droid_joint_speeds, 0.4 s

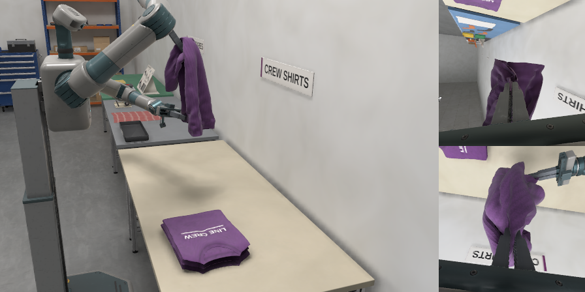R joints 129 23 -81 107 -83 99 -95, 552 -47 1556, 58 0 -82, 0 100 0, 9. L joints 54 50 -78 118 -139 -3 -146, 578 16 1214, 38 -92 -1, 90 37 -23, 3. Torso joints 911. Base. Camera 111 -1885 1750, 30 89 -33, 95 -32 1

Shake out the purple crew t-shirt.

[-0.02, 0.06, 0.00, 0.08, -0.01, -0.01, 0.02, 0.96, 0.34, 0.21, -0.17, 0.15, 0.42, 0.00, 0.51, 0.96, 0.000, 0.000, 0.000, 0.000]
